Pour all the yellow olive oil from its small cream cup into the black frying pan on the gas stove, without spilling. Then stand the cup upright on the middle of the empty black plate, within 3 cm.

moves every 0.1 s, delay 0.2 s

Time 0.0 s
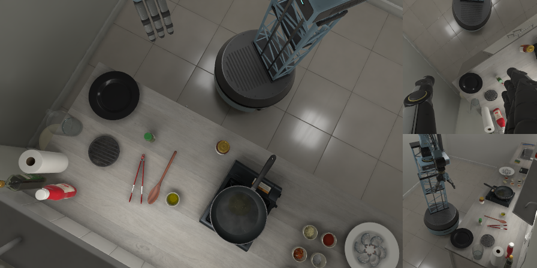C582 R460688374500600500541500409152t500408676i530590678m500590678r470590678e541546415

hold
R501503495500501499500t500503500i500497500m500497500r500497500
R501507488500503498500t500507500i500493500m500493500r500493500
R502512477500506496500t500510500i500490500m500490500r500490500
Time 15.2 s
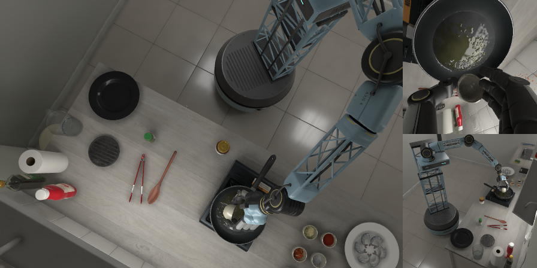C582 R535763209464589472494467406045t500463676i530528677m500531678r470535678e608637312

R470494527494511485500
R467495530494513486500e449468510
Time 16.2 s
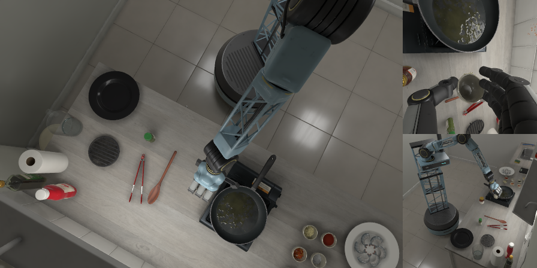C582 R504759238487590459442460429045t500463676i530528677m500531678r470535678e552607328

R480498520494508494500
R482499518494507495500
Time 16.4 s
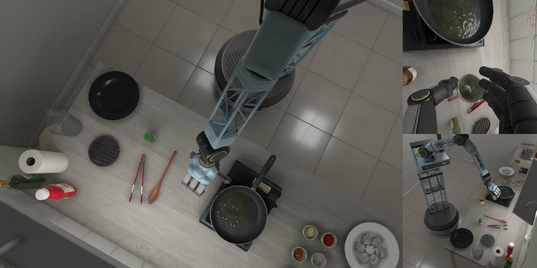C582 R500759241488589457437459434045t500463676i530528677m500531678r470535678e541605333

R481499518495507495500
R481499519495507495500
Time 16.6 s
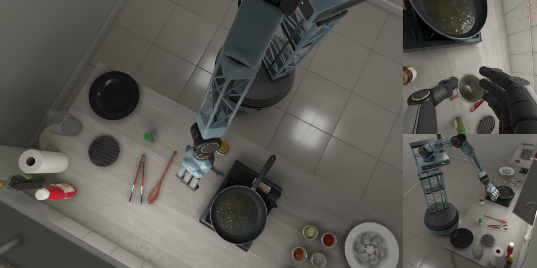C582 R495759246489587453431459441045t500463676i530528677m500531678r470535678e531604340

R481500519494507496500
R480500519494508496500
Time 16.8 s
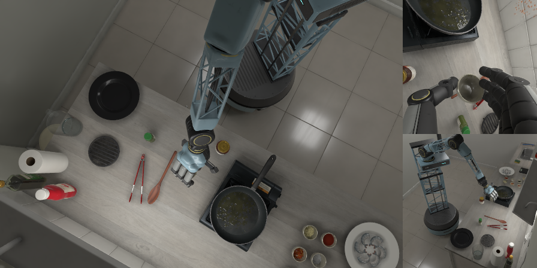C582 R491758250489586450426459446045t500463676i530528677m500531678r470535678e521604347

R480500519494508496500
R480501520494508496500e458513542
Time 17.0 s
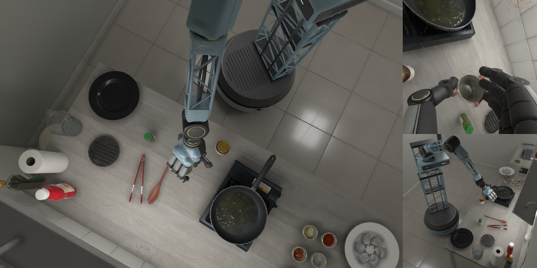C582 R486758254488584447422459453045t500463676i530528677m500531678r470535678e510606356

R477502522494509496500e461515542
R475503525493510497500e463517543
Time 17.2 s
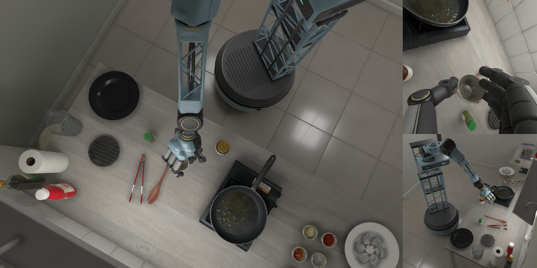C582 R482759257487583445419459458045t500463676i530528677m500531678r470535678e501609364

R471503529492512497500e463519548
R468504533491513497500e465521550
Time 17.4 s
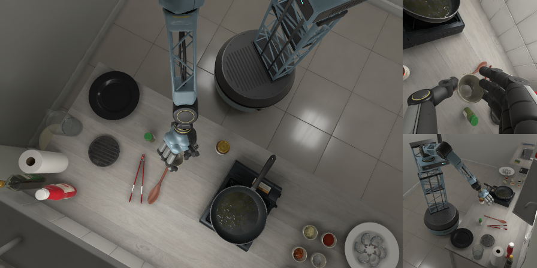C582 R475759263483580442414459469045t500463676i530528677m500531678r470535678e494612373

R464505536491515497500e468522552
R463507537491516497500e469527555
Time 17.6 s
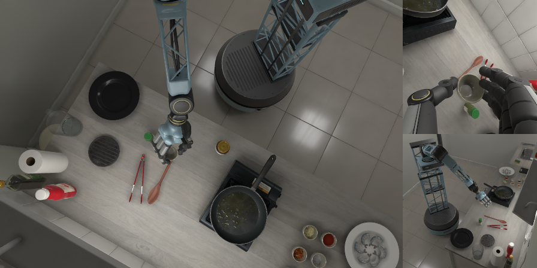C582 R469760269480577439411460478045t500463676i530528677m500531678r470535678e486616384

R462509538492516498500e472530555
R462510538492516499500e477531551
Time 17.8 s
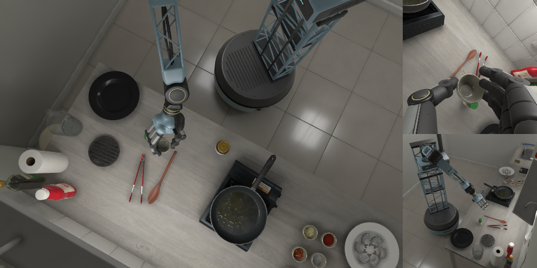C582 R459762279473573437408461495045t500463676i530528677m500531678r470535678e479621395

R462511538493516500500e482530546
R463512537494516501500
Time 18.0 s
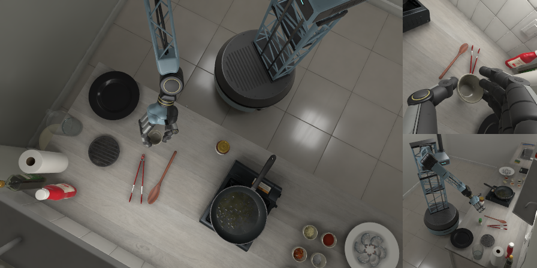C582 R450764287466569437408462509045t500463676i530528677m500531678r470535678e474628406

R463513537495516501500
R463514537495517501500
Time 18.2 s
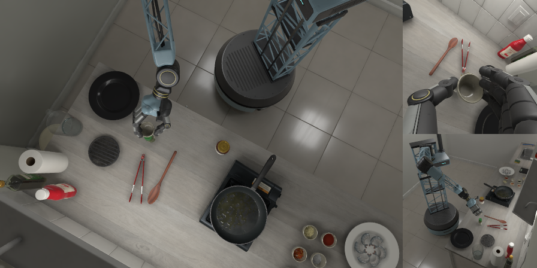C582 R444766293460567438409462518045t500463676i530528677m500531678r470535678e471634415

R463514536496517501500
R463514536497516501500
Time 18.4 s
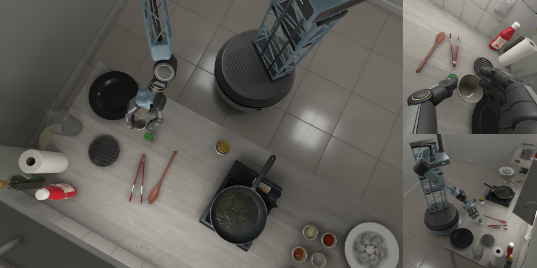C582 R435769301452565441412463531045t500463676i530528677m500531678r470535678e469639422

R463514536497516502500e496525522
R464515536497517502500
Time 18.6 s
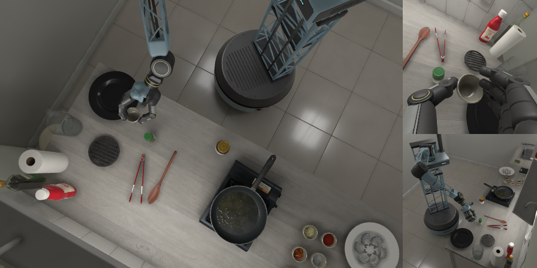C582 R424772311443563447418463545045t500463676i530528677m500531678r470535678e468643426

R464517536497517502500
R464518535497516502500
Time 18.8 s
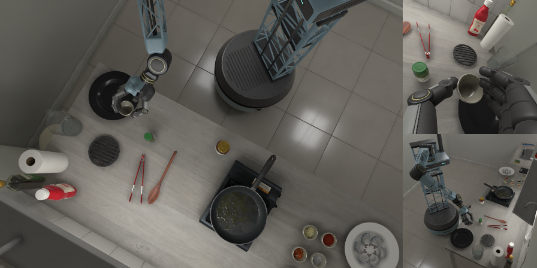C582 R416776319436561454425464556045t500463676i530528677m500531678r470535678e467649431

R464521534497514502500
R467525532498513502500
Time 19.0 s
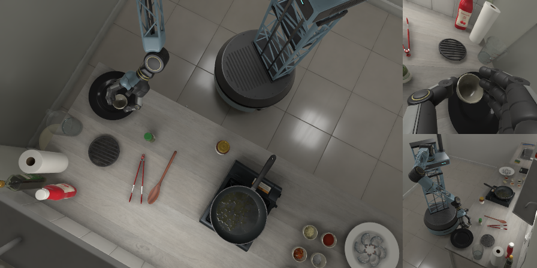C582 R408780327430559460433465565045t500463676i530528677m500531678r470535678e467654434

R475532526499510501500e501534506
R483537517500505501500
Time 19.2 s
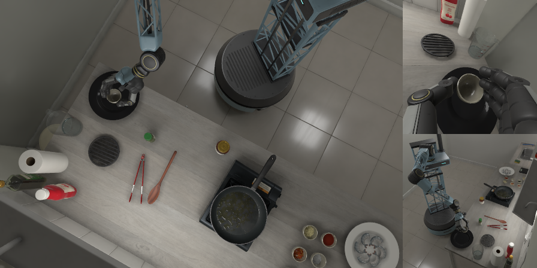C582 R401786334426558466439465571045t500463676i530528677m500531678r470535678e467660436

R491535509
R497528503
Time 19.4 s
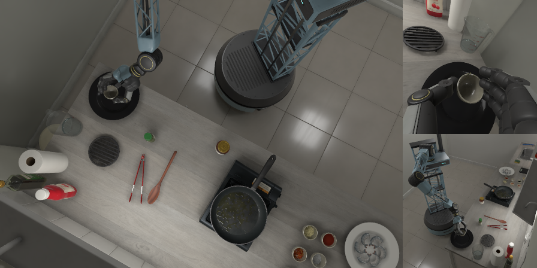C582 R398793336425558467441465573045t500463676i530528677m500531678r470535678e467668437

R500521501
R501515500
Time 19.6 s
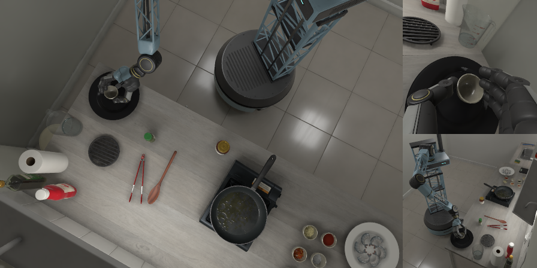C582 R397800337425558467441465573045t500463676i530528677m500531678r470535678e468674436

R500508500
hold
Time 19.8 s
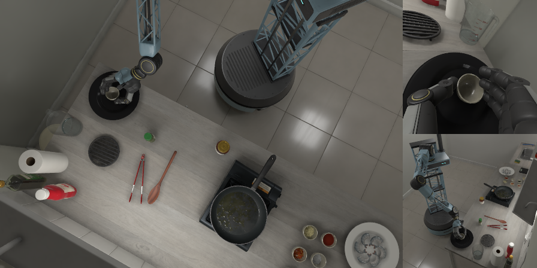C582 R397802337425557467441464573045t500463676i530528677m500531678r470535678e468677436

hold
hold
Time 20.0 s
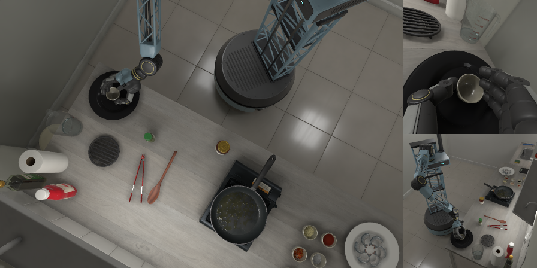C582 R397803337425557467441464573045t500463676i530528677m500531678r470535678e468677436

hold
hold
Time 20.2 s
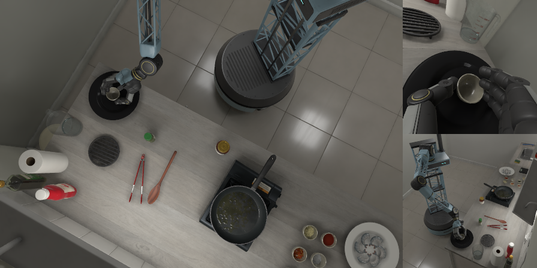C582 R397803337425558467441464573045t500463676i530528677m500531678r470535678e468677436

hold
hold
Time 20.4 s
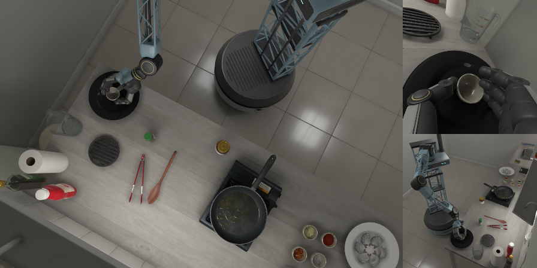C582 R397803337425558467441464573045t500463676i530528677m500531678r470535678e468677436

hold
hold
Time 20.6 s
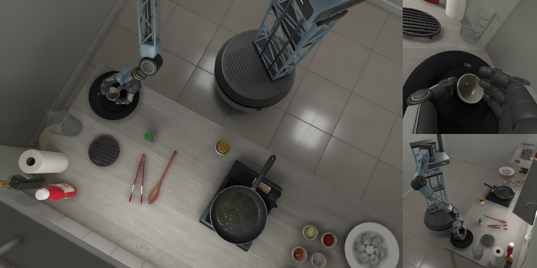C582 R397803337425558467441464573045t500463676i530528677m500531678r470535678e468677436

hold
hold
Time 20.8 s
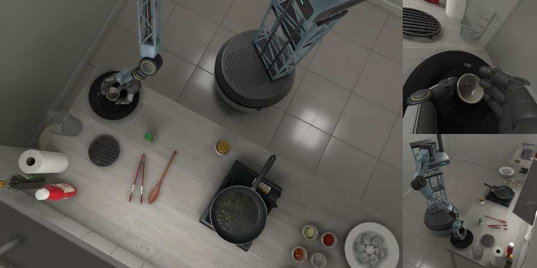C582 R397803337425558467441464573045t500463676i530528677m500531678r470535678e468677436

Rt500504499m500497499r500494499
Rt500501500m500499500r500499500
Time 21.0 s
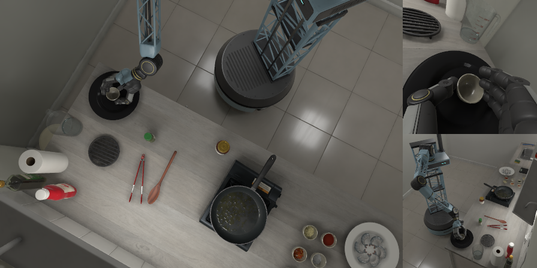C582 R397803337425558467441464573045t500463676i530528677m500531678r470535678e468677436

Rt500499500m500501500r500501500
Ri500501500
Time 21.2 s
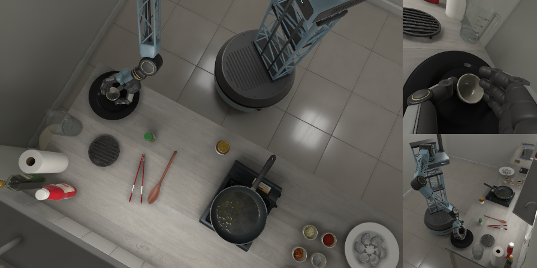C582 R397803337425558467441464573045t500462676i530528677m500531678r470535678e468677436

Rt500499500i500502500m500502500r500501500
Rt500499500m500502500r500501500
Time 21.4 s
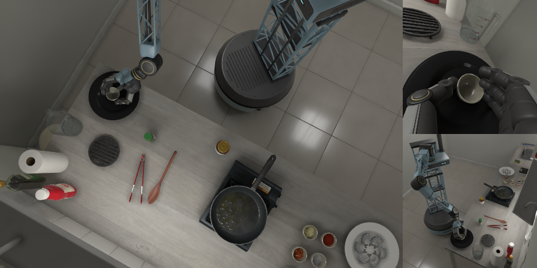C582 R397803337425558467441464573047t500461676i530529677m500532678r470537679e468677436

Rt500496500i500505500m500504500r500504500
Rt500491500i500511501m500509500r500508500
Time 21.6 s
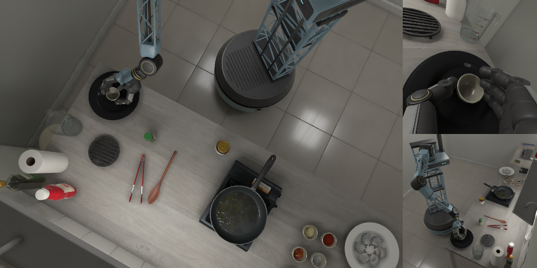C582 R397803337425558467441464573049t500461676i530530677m500533678r470537679e468677436

Rt500489500i500515501m500512500r500510500
Rt500488500i500516501m500514500r500510500
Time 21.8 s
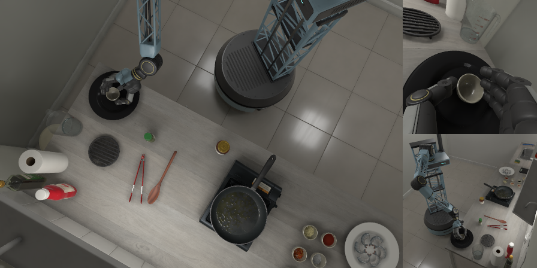C582 R397803337425558467441464573054t500458676i530533677m500536678r470540679e468677436

Rt500488500i500514500m500513500r500510499
Rt500492500
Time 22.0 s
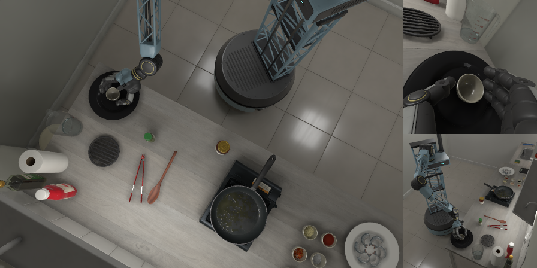C582 R397803337425558467441464573069t500452676i530543678m500544678r470546679e468677436

Rt500496500m500505500
hold
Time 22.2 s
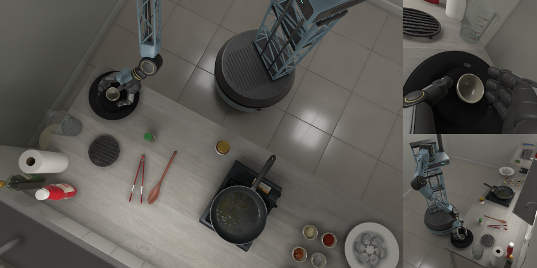C582 R397803337425558467441464573083t500445676i530551678m500551678r470552678e468677436

hold
Ri500501500
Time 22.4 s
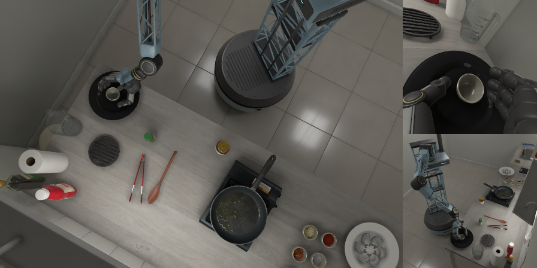C582 R397803337425558467441464573084t500445676i530552678m500552678r470553678e468677436

hold
hold
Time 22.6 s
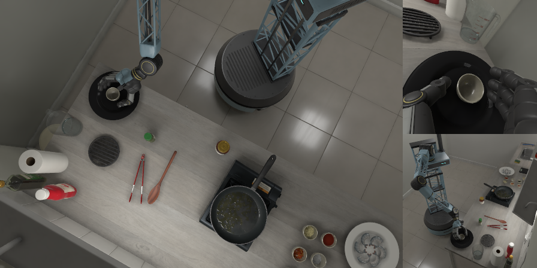C582 R397803337425558467441464573084t500445676i530552678m500552678r470553678e468677436

R501498500
R503492502
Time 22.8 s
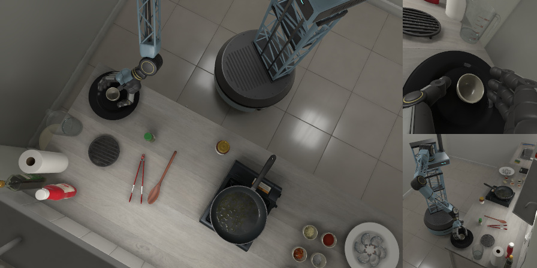C582 R397803337425558467441464573084t500445676i530552678m500552678r470553678e468677436

R506485504
R512477506
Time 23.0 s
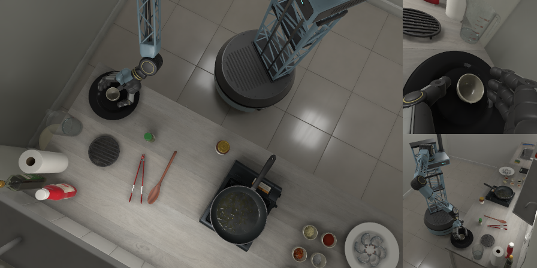C582 R398801338425557467441464573085t500445676i530552678m500552678r470553678e468676436

R517470507e498475516
R522465510
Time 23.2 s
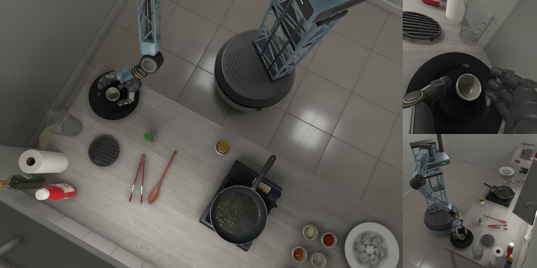C582 R401795339425557467441464573085t500445676i530552678m500552678r470553678e468671438

R525464513
R525467512
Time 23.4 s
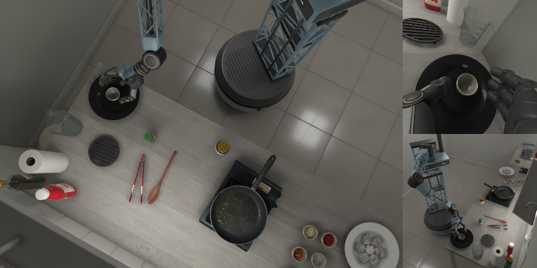C582 R406787342425557467441464573085t500445676i530552678m500552678r470553678e467665443

R521472510
R516479506
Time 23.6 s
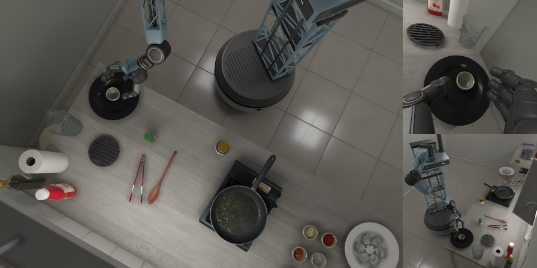C582 R411781345425557467441464573085t500445676i530553678m500552678r470553678e468658446

R510487504
R505494502
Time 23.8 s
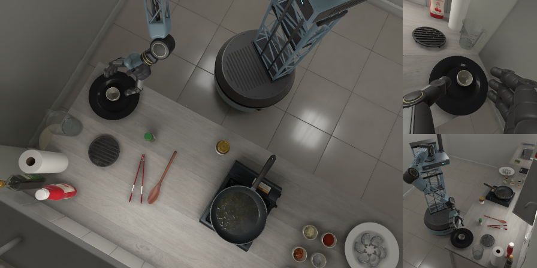C582 R414777346425557467441464573085t500445676i530553678m500552678r470553678e468653448

hold
hold
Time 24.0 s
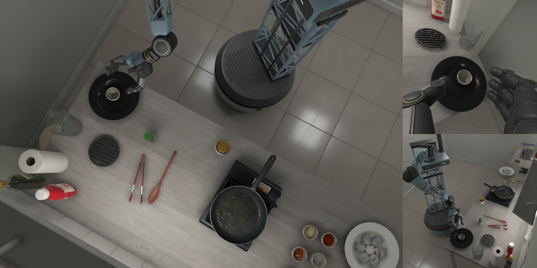C582 R415776346425557467441464573085t500445676i530553678m500552678r470553678e468652449

hold
hold
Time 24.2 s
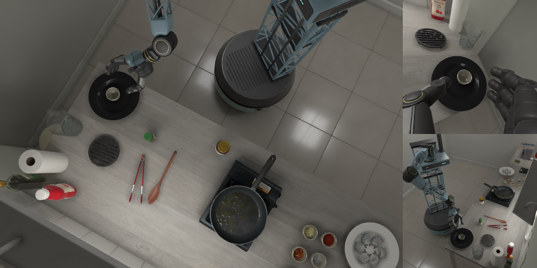C582 R415776346425557467441464573085t500445676i530553678m500552678r470553678e468652449

hold
hold
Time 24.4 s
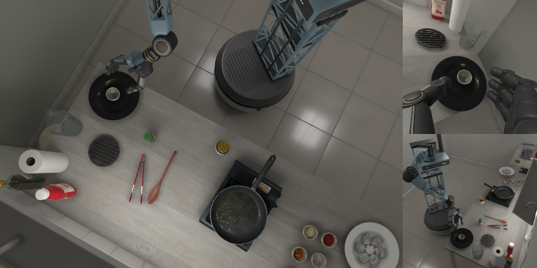C582 R415776346425558467441464573085t500445676i530553678m500552678r470553678e468652449

hold
hold
